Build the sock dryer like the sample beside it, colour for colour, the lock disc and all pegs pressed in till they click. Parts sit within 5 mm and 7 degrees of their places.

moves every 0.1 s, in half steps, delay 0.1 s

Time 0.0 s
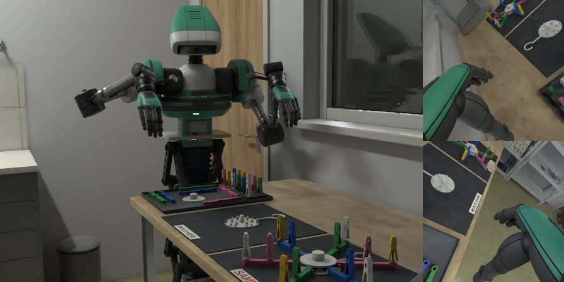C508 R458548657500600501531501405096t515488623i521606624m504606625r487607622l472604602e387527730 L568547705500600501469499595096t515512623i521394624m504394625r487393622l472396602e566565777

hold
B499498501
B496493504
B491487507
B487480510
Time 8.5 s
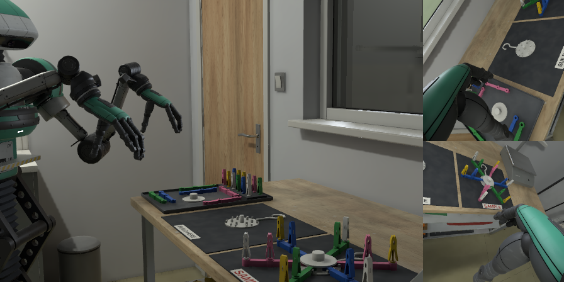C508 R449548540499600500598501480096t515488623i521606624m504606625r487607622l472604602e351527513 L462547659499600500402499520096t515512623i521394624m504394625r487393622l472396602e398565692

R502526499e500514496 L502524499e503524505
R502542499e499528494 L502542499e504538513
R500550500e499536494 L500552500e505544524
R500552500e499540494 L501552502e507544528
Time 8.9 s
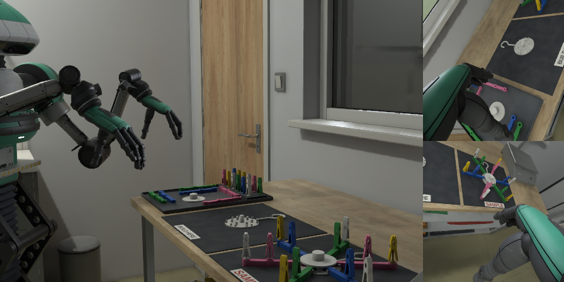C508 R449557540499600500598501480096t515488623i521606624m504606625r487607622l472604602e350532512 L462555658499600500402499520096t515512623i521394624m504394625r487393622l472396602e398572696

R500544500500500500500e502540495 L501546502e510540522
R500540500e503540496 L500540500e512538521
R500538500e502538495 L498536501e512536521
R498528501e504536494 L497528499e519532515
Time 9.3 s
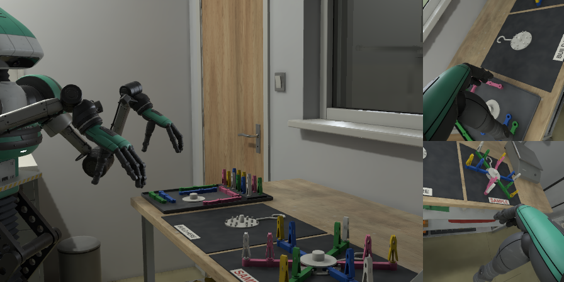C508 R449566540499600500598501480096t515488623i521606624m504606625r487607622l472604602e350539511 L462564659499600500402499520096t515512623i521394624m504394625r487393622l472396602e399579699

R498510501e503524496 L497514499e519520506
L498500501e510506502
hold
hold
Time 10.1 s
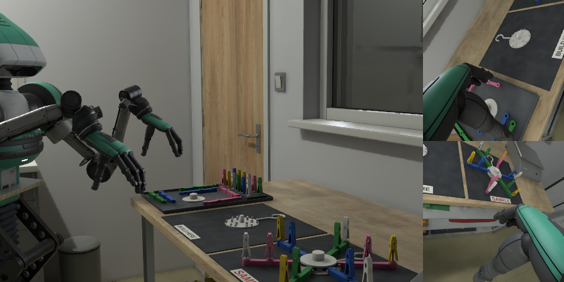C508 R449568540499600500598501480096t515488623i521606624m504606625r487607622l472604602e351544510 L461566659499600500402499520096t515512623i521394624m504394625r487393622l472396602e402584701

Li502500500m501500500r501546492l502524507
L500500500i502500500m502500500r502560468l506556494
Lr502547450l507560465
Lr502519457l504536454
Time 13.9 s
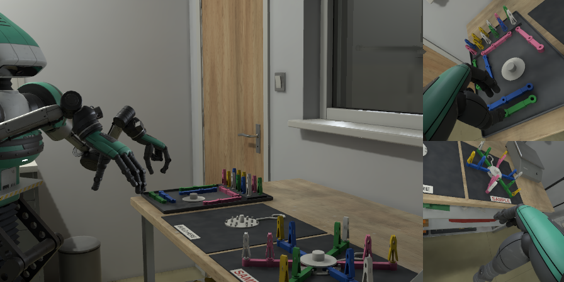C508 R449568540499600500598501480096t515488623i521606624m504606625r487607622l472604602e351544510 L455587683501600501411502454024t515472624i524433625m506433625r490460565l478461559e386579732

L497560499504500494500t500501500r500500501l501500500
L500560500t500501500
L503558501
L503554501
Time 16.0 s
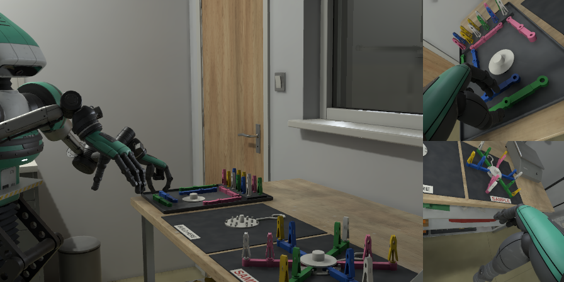C508 R449568540499600500598501480096t515488623i521606624m504606625r487607622l472604602e351544510 L457601680504600502411504454028t515474624i524432625m506431625r490460566l479461559e382582731

L518494469498498505500
L512496479500498504500
L505498488
hold
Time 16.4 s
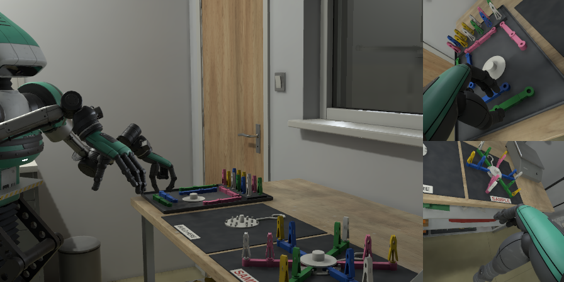C508 R449568540499600500598501480096t515488623i521606624m504606625r487607622l472604602e351544510 L461600674500600501412500452028t515474624i524432625m506432625r490460566l479461559e389584723

hold
hold
L499512503497500499500t500499500i500501500m500501500
L498526501t501495499i500503499m500503499r500500499l500500499
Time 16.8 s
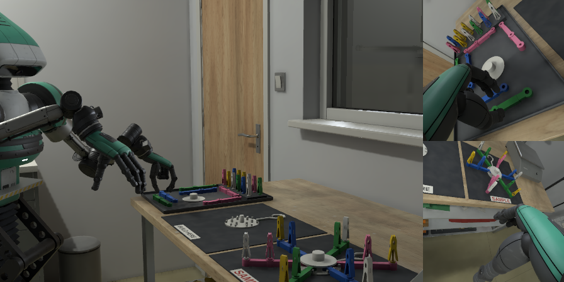C508 R449568540499600500598501480096t515488623i521606624m504606625r487607622l472604602e351544510 L461601673500600500412500453028t515474624i524432625m506432625r490460566l479461559e389584723

L496538500t500499500i500502500m500502500r500500499l500500501
L497540499t500499500i500501500m500501500l500500501
L500532500t500495499i500502499m500502499r500500499l500500499
L500518500t500501500i500501500m500501500r500500501l500500499
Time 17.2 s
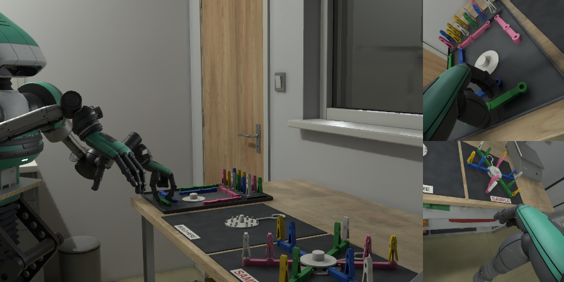C508 R449568540499600500598501480096t515488623i521606624m504606625r487607622l472604602e351544510 L461609673500600500412500453022t515471624i524434625m506434625r490460565l479461559e385586724

L500508500t500497500i500502500m500502500r500500499
Lt500494499i499503500m500503500r500500497l500499498
Lt501491498i499505499m500505499l501500497
Lt500504501i500498501m500498501r500500502l500500501
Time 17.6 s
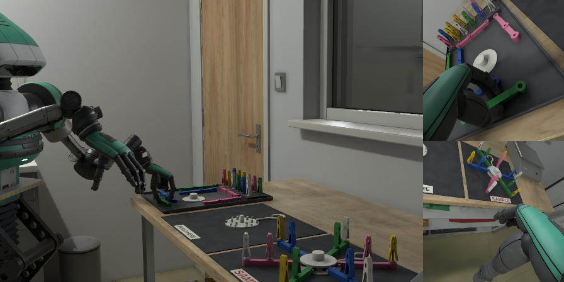C508 R449568540499600500598501480096t515488623i521606624m504606625r487607622l472604602e351544510 L461609673500600500412500453014t515466623i523437625m506437624r490460564l478460558e385586724

Lt500505502i501500501m500498501
Lt500501500i501499500m500499500r500500502l500500502
Lt500493499i500504499m500503500r500499498l501500499
Lt501488497i499505499m500505499r500500497l501500497
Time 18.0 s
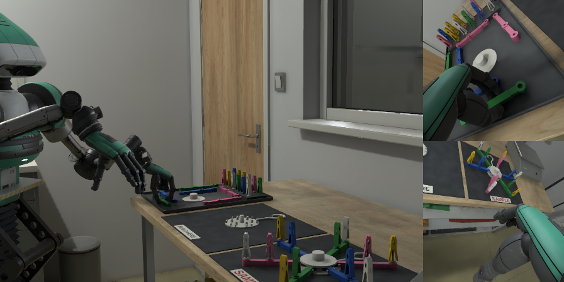C508 R449568540499600500598501480096t515488623i521606624m504606625r487607622l472604602e351544510 L460610673500600500412500453014t515467624i524438625m506439624r490460565l479461559e385586724

Li499504499r500500497
Lt500494498r500500497l501500497
Lt500494498i500503499r500500497
L500494500t500496499i500502500r500500497l500500498
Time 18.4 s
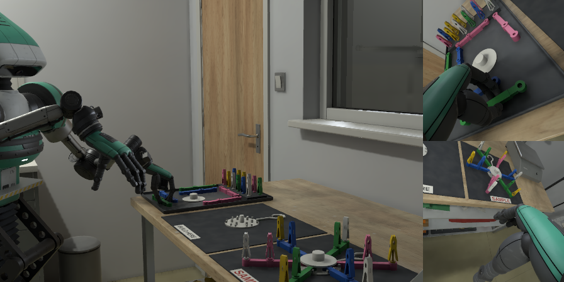C508 R449568540499600500598501480096t515488623i521606624m504606625r487607622l472604602e351544510 L461610673500600500412500453011t516465623i523439625m507440624r490460562l479461555e385586724

L500484500r500500497l500500498
L500464500t500495499l500499498e515490504
L500442500r499499498
L498420501500502500500
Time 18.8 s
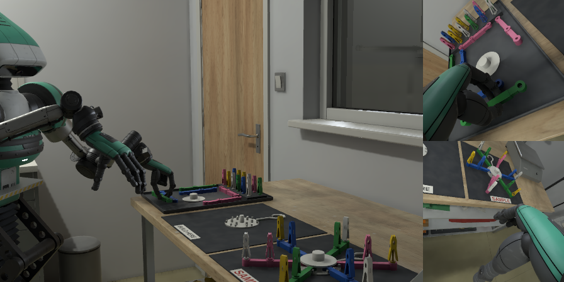C508 R449568540499600500598501480096t515488623i521606624m504606625r487607622l472604602e351544510 L461602673500600499412500453011t515465624i523439625m507440625r490460558l479460553e388584724

L498408501500508500500t500494498i500503499r500499499l500499499
L496416502501524502500
L496432506503538501500
L494456510502554499500m499504499r499499499
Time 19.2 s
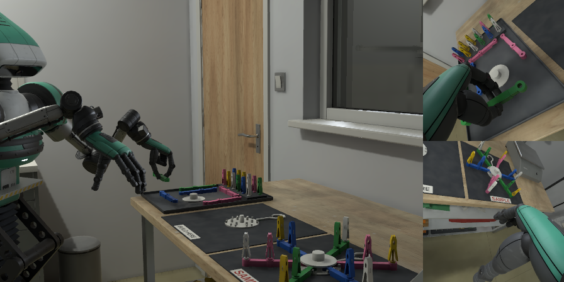C508 R449568540499600500598501480096t515488623i521606624m504606625r487607622l472604602e351544510 L460585674500600500405500468011t515465624i524440625m507440625r490459557l479459552e393579725

L492476511500568500500
L490486512498576501500
L490488512500576500500t501492498i499503499m500504498r500499499l500499499
L492488511500576500500t501491498i499504499m500505498
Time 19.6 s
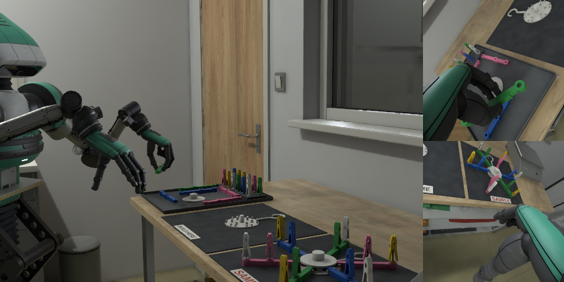C508 R449568540499600500598501480096t515488623i521606624m504606625r487607622l472604602e351544510 L458581676500600501402500521010t515465624i524440625m506440625r490458556l478459551e386575737

L492488511500576500500
L493488512498578501500t500490497
L493490512498578501500i499505499m500506498r500499500
L492490511500576500500
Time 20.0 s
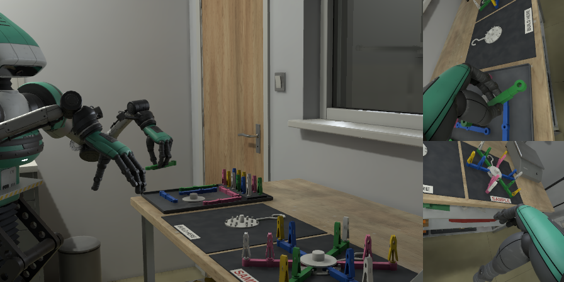C508 R449568540499600500598501480096t515488623i521606624m504606625r487607622l472604602e351544510 L456578679500600500430499571010t515465624i523440625m506440625r490457556l478458551e384570742

L492488511500576500500
L492488511500578500500e532490489
L492488511500578500500e538492482
L492488511500578500500
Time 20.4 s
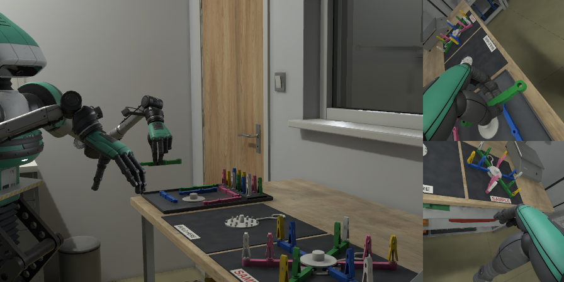C508 R449568540499600500598501480096t515488623i521606624m504606625r487607622l472604602e351544510 L455576681500600500481500598010t515465624i523440626m506440625r490457556l478458551e390568740

L492488511500578500500e543464492
L491488509500576500500e541444507
L492488511500576500500e539436508
L493488512500576500500e539440499
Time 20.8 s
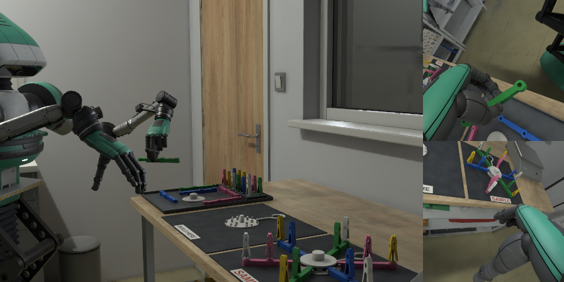C508 R449568540499600500598501480096t515488623i521606624m504606625r487607622l472604602e351544510 L453573683500600500538500593010t515465624i523440626m506440625r490457556l478458551e399557740

L493488512500576500500e538446491
L492490511500570500500e534454488
L493490508500564500500e530444492
L494490505502562499500e523424498
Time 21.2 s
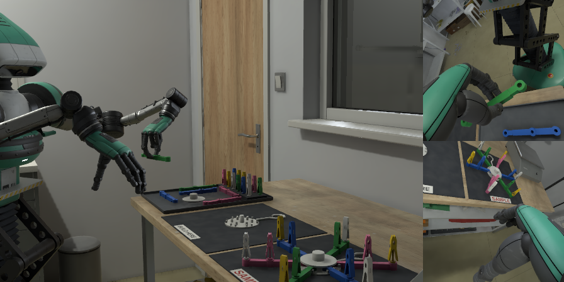C508 R449568540499600500598501480096t515488623i521606624m504606625r487607622l472604602e351544510 L451571685500600500580500560010t515465624i523440626m506440625r490457556l478458551e406546738

L493490508502560499500e521412497
L493490508500558500500e515408495
L493492508500560500500e511410490
L494492510500560500500e510414484
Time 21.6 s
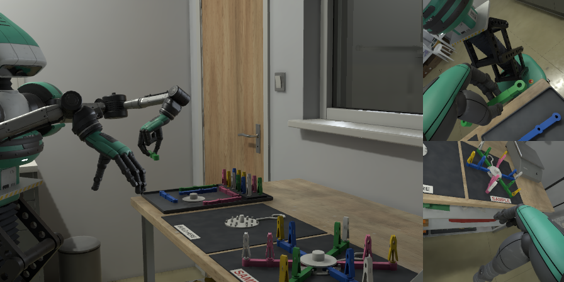C508 R449568540499600500598501480096t515488623i521606624m504606625r487607622l472604602e351544510 L450569687501600499598499519010t515465624i523440626m506440625r490457556l478458551e410527737

Re500498500 L494492510501546502500e506434484
L495494507503530501500e503460488
L497498504502516499500t500493498i500504499m500505498e503480492
L501498502500506500500t500494499i500503499m500504498
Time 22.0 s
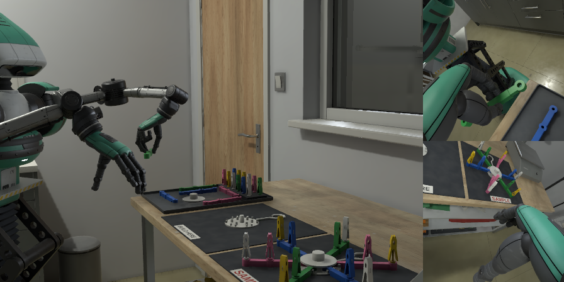C508 R449568540499600500598501480096t515488623i521606624m504606625r487607622l472604602e351544510 L449568688500600500600500494010t515465624i523440626m506440625r490457556l478458551e410517734

hold
L500500500
Lt500493498
B502499499
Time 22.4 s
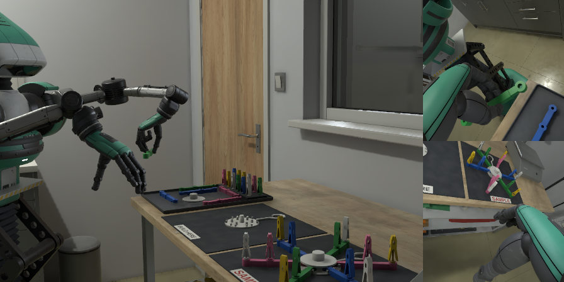C508 R449568540499600500598501480096t515488623i521606624m504606625r487607622l472604602e351544510 L449568688500600500600500493010t515466625i524440625m507441625r490457556l478458551e410516734

B506496498
B512493497
B517490496
B521487494
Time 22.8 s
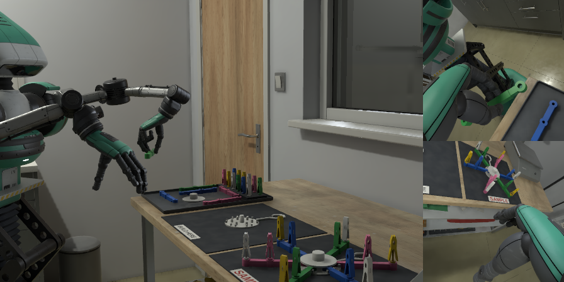C508 R452568536499600500598501479096t515488623i521606624m504606625r487607622l472604602e354543507 L453567684500600500600500493010t515466624i524440625m507440625r490457556l478458551e415516730

B525484493
B528482492
B531481491
B535479490
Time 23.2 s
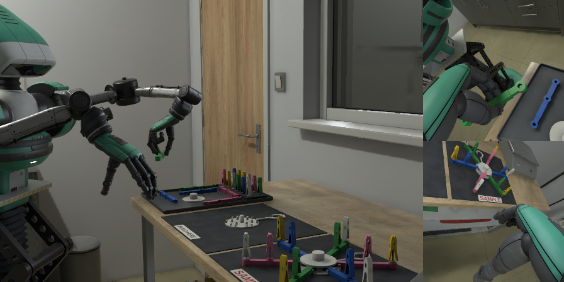C508 R460568523499600500597501477096t515488623i521606624m504606625r487607622l472604602e361544496 L464568671500600500600500490010t515466624i524440625m507440625r490457556l478458551e427516718

B538477489
B539476488
B540475488
B541474488
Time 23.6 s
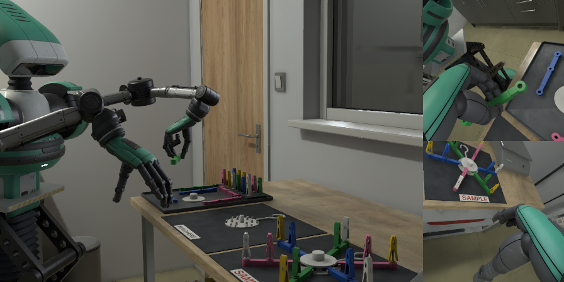C508 R470568504499600500596501474096t515488623i521606624m504606625r487607622l472604602e370544482 L480568653500600500599500487010t515466624i524440625m507440625r490457556l478458551e445516701

B541474488
B540475488
B539476489
B537477490
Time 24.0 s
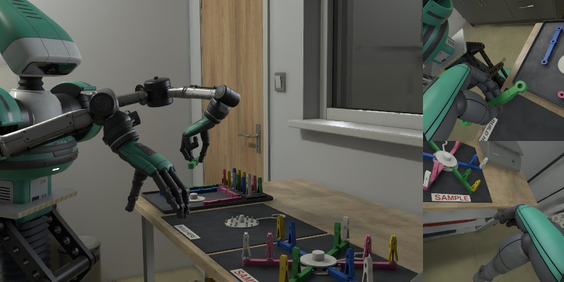C508 R479568487499600500596501471096t515488623i521606624m504606625r487607622l472604602e377543470 L494568635500600500599500483010t515466624i524440625m507440625r490457556l478458551e458516687

B535478490
B532480490
B529482491
B526484493
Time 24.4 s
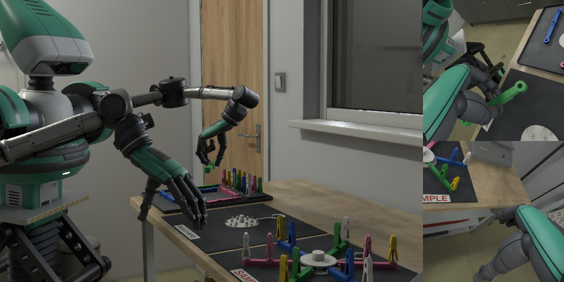C508 R488569469499600501595501468096t515488623i521606624m504606625r487607622l472604602e387544453 L508568616500600500598500480010t515466624i524440625m507440625r490457556l478458551e475516667

B522487494
B517490495
B512493496
B507495498
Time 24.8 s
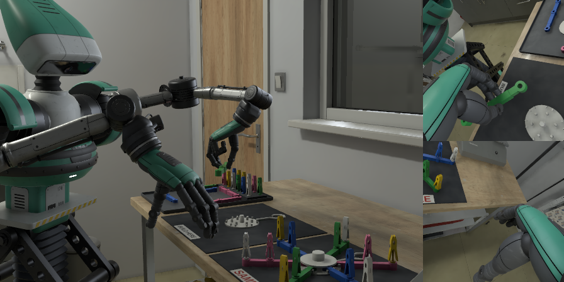C508 R493569460499600501594501466096t515488623i521606624m504606625r487607622l472604602e391544446 L514568607500600500598500479010t515466624i524440625m507440625r490457556l478458551e482516659

hold
hold
hold
hold
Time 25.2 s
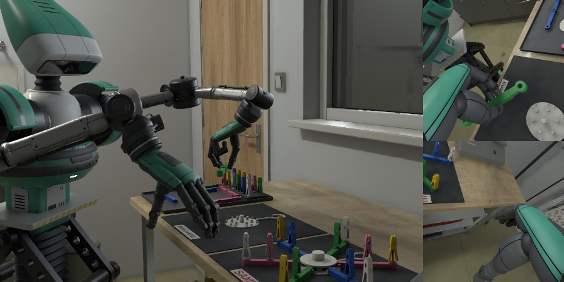C508 R492568460499600500594501466096t515488623i521606624m504606625r487607622l472604602e391544446 L514568607500600500598500479010t515466624i524440625m507440625r490457556l478458551e483516658

hold
hold
hold
hold
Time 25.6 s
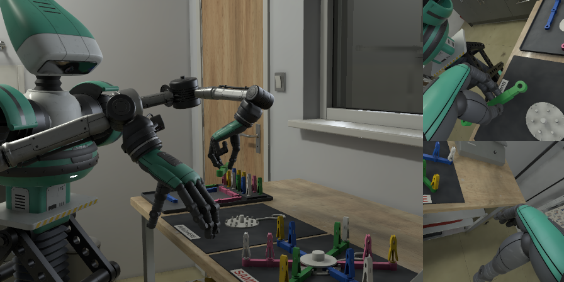C508 R492568460499600500594501466096t515488623i521606624m504606625r487607622l472604602e391544446 L514568607500600500598500479010t515466624i524440625m507440625r490457556l478458551e483516658

L499502498500502500500
L500512491500510500500
L498526479500520500500
L500548462498534501500
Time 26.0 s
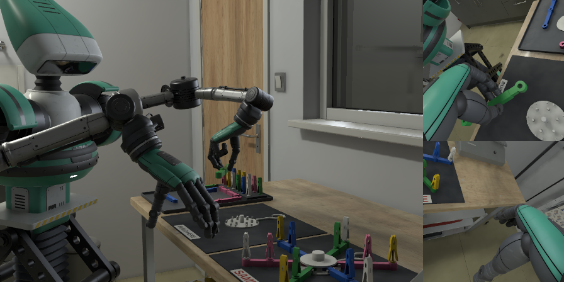C508 R492568460499600500594501466096t515488623i521606624m504606625r487607622l472604602e391543446 L514571605500600500596500471010t515466624i524440625m507440625r490457556l478458551e484517656

L498568450498544501500
L497582453500542500500e525518450
L500590462500534500500t501491497e520520455
L500588478497520499500t501490497m499505498
